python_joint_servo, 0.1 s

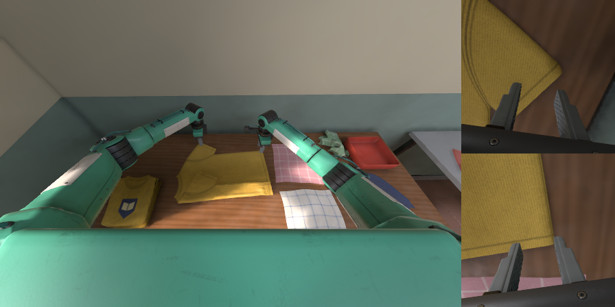R joints 47 21 -54 71 47 -90 -59, 665 -168 841, 0 1 -100, 100 9 0, 38. L joints 61 19 -75 56 65 -78 -49, 718 172 840, 0 0 -100, 100 9 0, 40. Torso joints 756. Base. Head 0 54. Camera 130 0 1537, 58 0 -82, 0 -100 0
right.servo_j([0.812, 0.364, -0.936, 1.234, 0.822, -1.571, -1.030])
right.gripper.move(0.038)
left.servo_j([1.068, 0.340, -1.317, 0.969, 1.134, -1.361, -0.863])
left.gripper.move(0.040)
torso.move(0.756)
base.move(0.000, 0.000, 0.000)
head.move(0.001, 0.948)

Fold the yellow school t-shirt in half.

right.servo_j([0.796, 0.350, -0.944, 1.189, 0.808, -1.526, -1.047])
left.servo_j([1.044, 0.323, -1.320, 0.928, 1.123, -1.327, -0.881])
